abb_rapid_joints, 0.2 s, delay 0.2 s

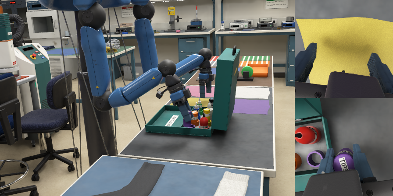R joints -17 -4 126 -3 -100 6, 450 -112 108, 37 6 -93, 18 -98 1, 33. L joints 39 -2 117 0 -115 -39, 334 424 57, 0 0 -100, 0 -100 0, 94. Torso joints 698. Base. Camera 975 -1358 586, -48 83 -28, 87 48 -6
T_ROB_R: MoveAbsJ [-17.3,-3.9,125.9,-2.9,-100.0,5.5], vmax, fine, tool0;
T_ROB_R: g_MoveTo 32.5;
T_ROB_L: MoveAbsJ [39.3,-1.8,117.2,0.0,-115.1,-39.2], vmax, fine, tool0;
T_ROB_L: g_MoveTo 94.0;
Set_torso [697.5];
Set_base [0.0,0.0,0.0];

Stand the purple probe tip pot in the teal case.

T_ROB_R: MoveAbsJ [-29.7,-4.0,123.5,-6.6,-98.2,15.5], vmax, fine, tool0;
T_ROB_R: g_MoveTo 26.8;
T_ROB_L: MoveAbsJ [39.3,-1.9,117.3,0.0,-115.1,-39.2], vmax, fine, tool0;
Set_base [0.1,0.0,0.0];
